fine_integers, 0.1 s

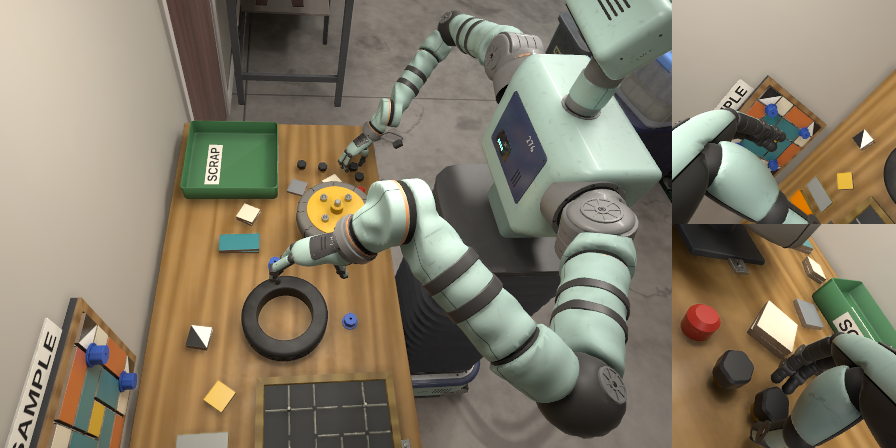R 314 -322 875, 0 0 -100, 94 34 0, 36, tips 12 15 105, 21 64 106, 5 64 105. L 487 277 1310, 0 0 -100, -100 0 0, 81, tips 13 10 103, 20 -89 104, 5 -89 105. Base. Camera 523 581 1898, -11 -55 -83, -99 7 9
31407,-32206,87514,17975,25746,19,3608,1205,1499,10474,2055,6362,10562,533,6371,10521,48738,27718,131041,22195,-22179,-36,8060,1268,1036,10330,1994,-8891,10432,537,-8949,10525,0,0,0

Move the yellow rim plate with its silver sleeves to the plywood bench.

31404,-32241,88128,17976,25745,18,3596,1217,1473,10475,2052,6370,10560,529,6379,10517,48709,27715,131052,22197,-22182,-14,8060,1268,1034,10330,1993,-8889,10432,536,-8949,10525,-9,1,0
